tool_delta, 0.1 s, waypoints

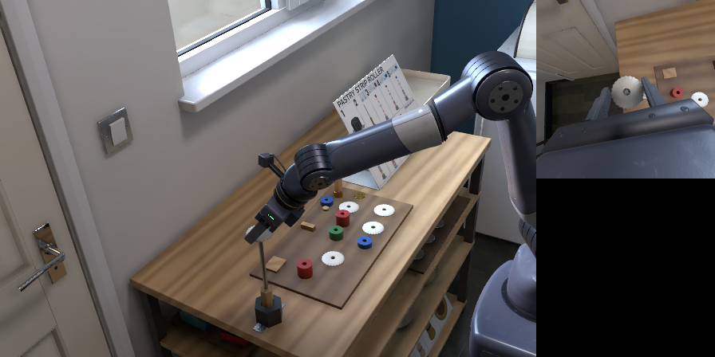R -84 725 973, -55 79 28, 45 0 89, 56. Base. Camera 984, -5 53 85, 100 9 0

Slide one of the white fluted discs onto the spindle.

R486499517500500500490 B500501500
